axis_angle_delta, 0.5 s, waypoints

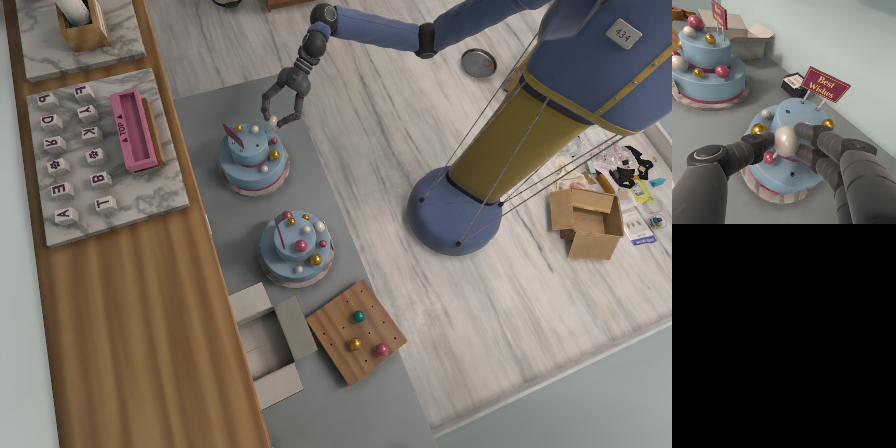R 634 -778 234, 82 -1 -57, 16 -96 25, 23, tips 0 -22 175, 15 21 177, -15 25 178. Base. Camera 1157 -250 1262, -31 -13 -94, -57 82 7

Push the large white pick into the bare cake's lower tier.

position: -0.6 -5.2 -2.8; rotation: 0.48 -0.54 0.69 2.2; gripper: 0.8; thumb: 0.0 2.8 -1.3; index: 0.0 -2.1 -0.8; middle: 0.0 -2.7 -1.1
base: 0.0 0.0 0.0
